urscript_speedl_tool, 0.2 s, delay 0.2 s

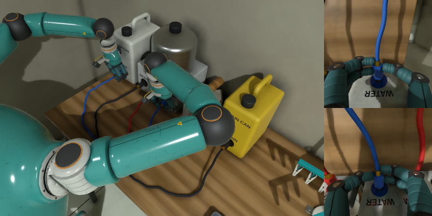R 26 724 663, 13 98 14, -74 0 68, 9, tips 0 -14 127, 12 9 131, -12 15 131. L -166 722 828, 10 99 8, -66 1 75, 12, tips 0 16 129, 12 -12 130, -12 -15 130. Base. Camera 762, 2 74 67, 100 -3 0

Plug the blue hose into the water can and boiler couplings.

speedl(in_tool([-0.039, 0.004, 0.009, 0.00, 0.00, 0.00]), a=5) # right
rq_move(255) # right
set_thumb([0.000, 0.000, 0.000]) # right
set_index([0.000, 0.000, 0.000]) # right
set_middle([0.000, 0.000, 0.000]) # right
speedl(in_tool([-0.039, 0.000, 0.007, 0.00, 0.00, 0.00]), a=5) # left
rq_move(255) # left
set_thumb([0.000, -0.020, -0.015]) # left
set_index([0.000, 0.020, -0.010]) # left
set_middle([0.000, 0.015, -0.015]) # left
set_base([-0.002, 0.000, 0.00])
